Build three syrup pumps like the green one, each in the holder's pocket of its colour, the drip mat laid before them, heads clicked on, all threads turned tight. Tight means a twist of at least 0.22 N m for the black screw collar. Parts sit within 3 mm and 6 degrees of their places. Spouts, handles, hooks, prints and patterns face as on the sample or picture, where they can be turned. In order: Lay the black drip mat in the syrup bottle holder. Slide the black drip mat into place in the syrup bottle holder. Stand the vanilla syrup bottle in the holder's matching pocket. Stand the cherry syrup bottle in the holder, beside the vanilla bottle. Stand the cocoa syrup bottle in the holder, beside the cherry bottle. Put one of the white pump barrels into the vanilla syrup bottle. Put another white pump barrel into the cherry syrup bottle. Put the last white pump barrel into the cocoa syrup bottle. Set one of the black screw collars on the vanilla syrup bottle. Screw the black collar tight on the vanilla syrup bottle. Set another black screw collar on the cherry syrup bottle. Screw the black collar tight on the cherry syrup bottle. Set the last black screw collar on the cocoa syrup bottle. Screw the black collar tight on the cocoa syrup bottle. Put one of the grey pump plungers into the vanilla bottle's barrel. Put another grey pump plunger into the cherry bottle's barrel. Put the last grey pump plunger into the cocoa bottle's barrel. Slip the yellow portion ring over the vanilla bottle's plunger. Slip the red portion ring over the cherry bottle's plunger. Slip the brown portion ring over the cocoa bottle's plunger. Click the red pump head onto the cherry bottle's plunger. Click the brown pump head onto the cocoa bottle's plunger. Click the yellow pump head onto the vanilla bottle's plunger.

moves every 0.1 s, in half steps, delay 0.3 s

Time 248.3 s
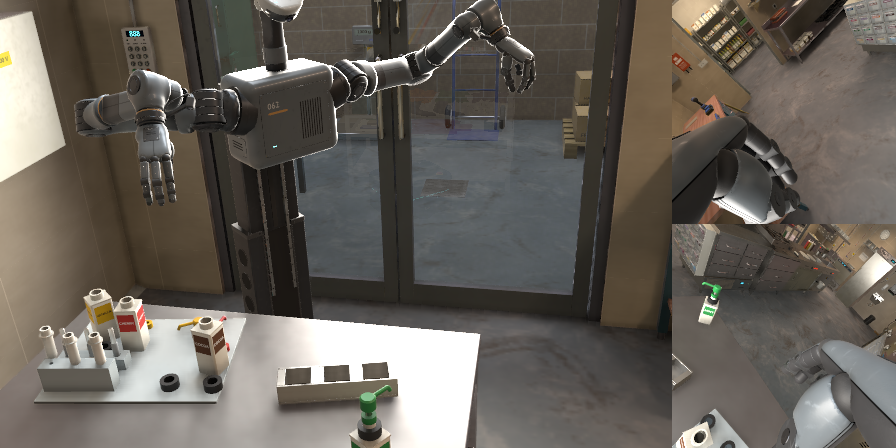C526 R399639597500600500515500401096t517487622i529606623m506607625r482607621e335622683 L616631724499600499412500548005t517464624i524443625m506443625r487460567e554632801

hold
hold
hold
hold
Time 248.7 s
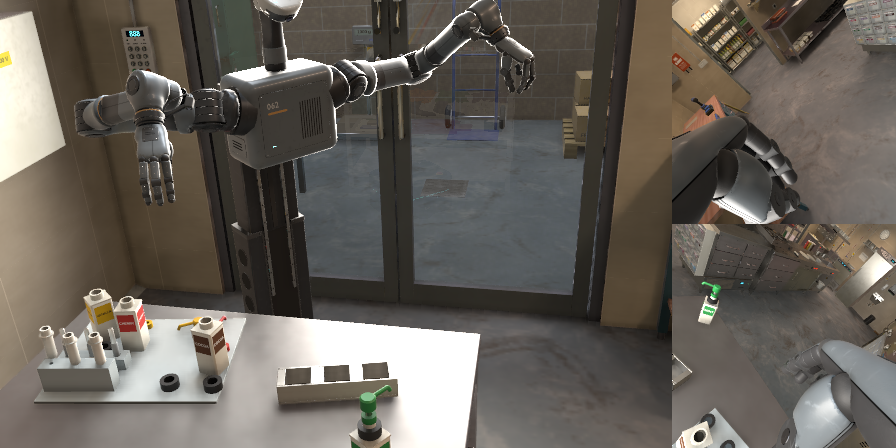C526 R398639598500600500515500401096t517487622i529606623m506607625r482607621e335622684 L616631724499600499412500548005t517464624i524443625m506443625r487460567e554632801

hold
R496500500
R483500499
R460502498499498502500
R430508501500496504500
R403514505500496504500e502542548
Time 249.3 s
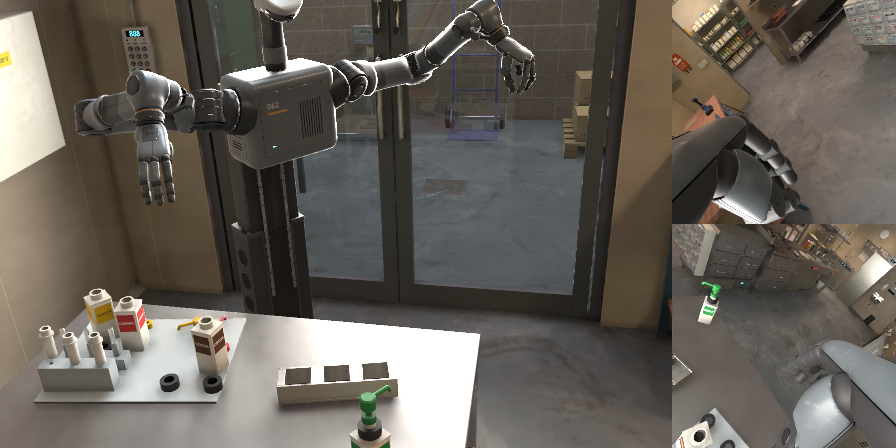C526 R398639598500600500515500401096t517487622i529606623m506607625r482607621e335622684 L616631724499600499412500548005t517464624i524443625m506443625r487460567e554632800

R382522512502494505500e504558554
R369536523502492505500e511566561
R361552537503490503500e520572571
R364566550503488503500e529572575
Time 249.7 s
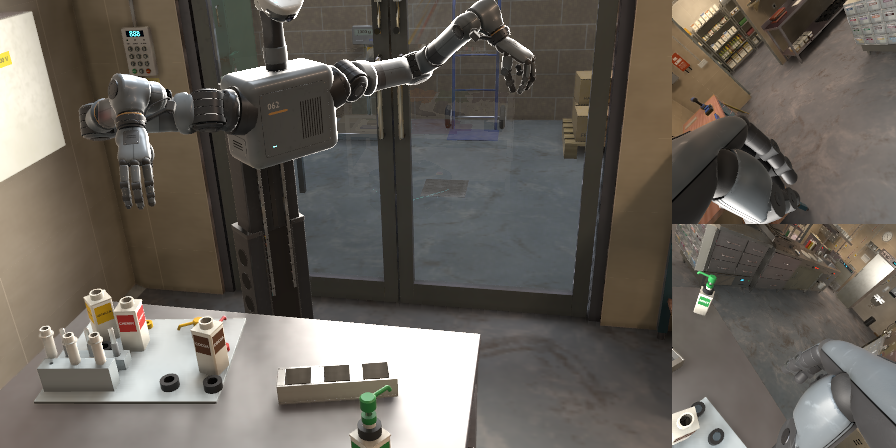C526 R384640598498600500517501401096t517487622i529606623m506607625r482607621e335628692 L616631724499600499412500548005t517464624i524443625m506443625r487460567e554631801

R374582563504486502500e538574570
R388594572503484499500e546574567
R406600576501484498500e551568560
R428600574500484496500e553560550
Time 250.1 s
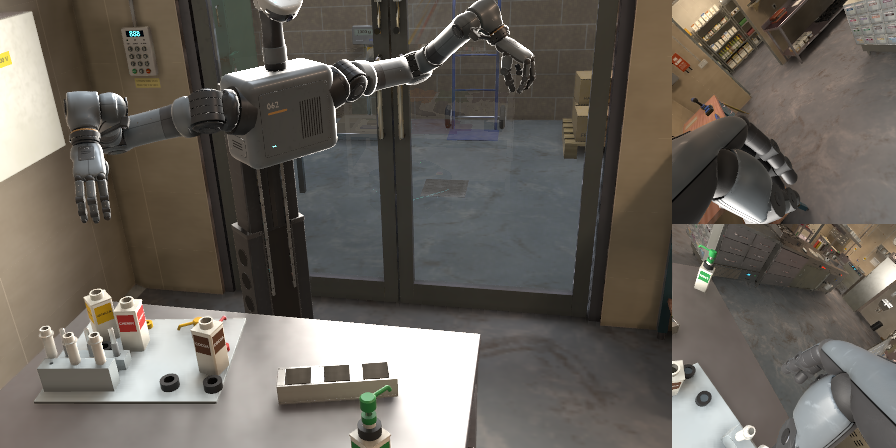C526 R355651606495600502524503403096t517487622i529606623m506607625r482607621e339643707 L616631724499600499412500548005t517464624i524443625m506443625r487460567e554632801

R450594568500484496500e550550540
R467580558499486497500e543540531
R482562544499490497500e534530523
R490538528499494497500
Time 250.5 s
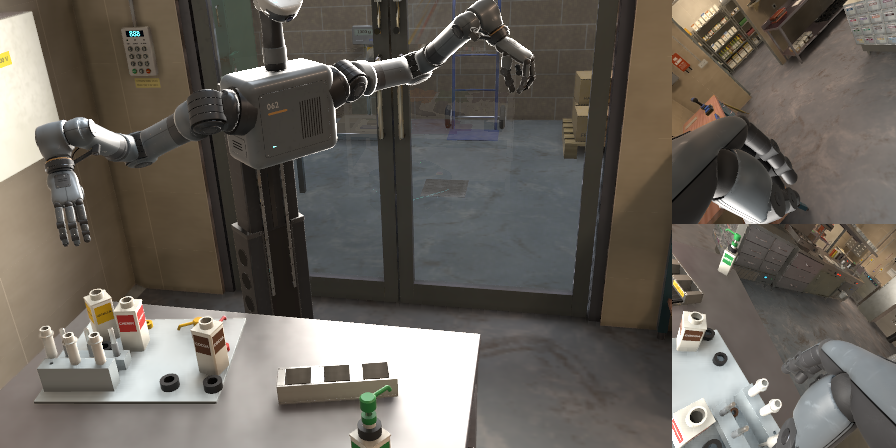C526 R334672622498600502535503406096t517487622i529606623m506607625r482607621e350658720 L616631724499600499412500548005t517464624i524443625m506443625r487460567e554632801

R497518512
hold
hold
hold
